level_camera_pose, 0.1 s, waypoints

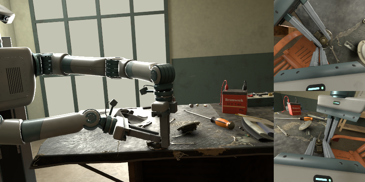R 53 330 811, 93 35 8, 8 0 -100, 30. L 85 343 773, 0 100 -1, 45 1 89, 6. Camera 370, -1 18 98, 100 7 0
R513582453593535508508500400030 L521586443500600499545501589006

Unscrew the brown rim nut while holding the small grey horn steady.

R513585452592539507507500400000 L521586443500600499545501589013
